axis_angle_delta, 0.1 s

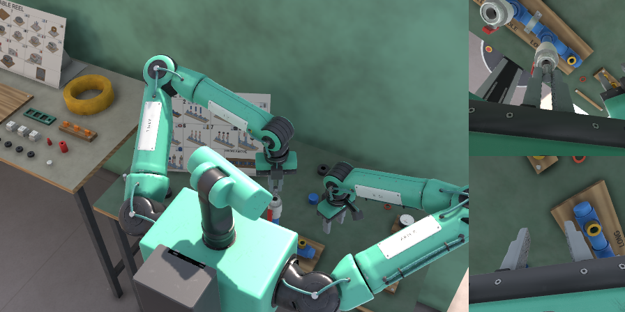R 419 -163 140, 1 0 -100, -93 37 0, 46. L 365 6 280, -1 1 -100, 49 -87 -1, 13. Base. Camera -550 -434 1443, 59 37 -71, 49 -87 -5

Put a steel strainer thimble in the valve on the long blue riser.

right position: 0.0 0.0 0.0
left position: -0.3 -0.2 -1.0; rotation: -0.87 0.49 0.00 0.2; gripper: 0.0
base: 0.0 0.0 0.0
